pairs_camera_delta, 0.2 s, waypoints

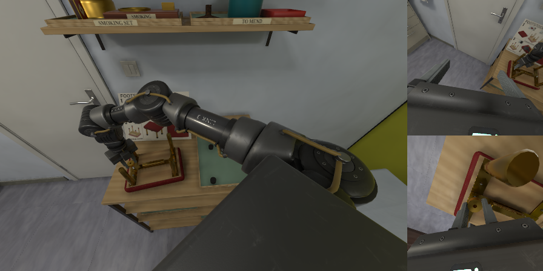R -353 134 656, 0 69 72, 65 -55 53, 31. L -574 169 149, -39 -10 91, 90 -24 36, 110. Base. Head -41 46. Camera 1490, 0 -69 -72

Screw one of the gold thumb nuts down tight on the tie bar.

R: position x=+0 y=+2 z=+4 rotation rx=+0.1 ry=-0.1 rz=+0.1 grip=-30 | L: position x=+0 y=+0 z=+0 | base forward=+0 left=+0 turn_left=+0.0 | head pan=+0.1 tilt=+0.0
